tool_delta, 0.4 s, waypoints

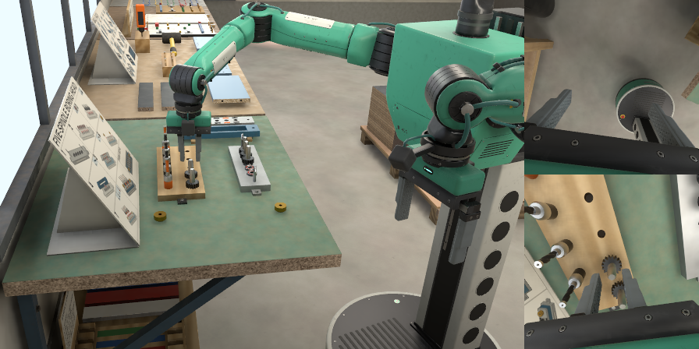R -169 596 1260, 0 100 0, 100 0 5, 30. L 259 417 647, 0 100 0, -42 0 91, 110. Base. Camera 675, 2 46 89, 100 -4 0

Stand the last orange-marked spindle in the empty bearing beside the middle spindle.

R500500525500500507500 L500500500500500500500
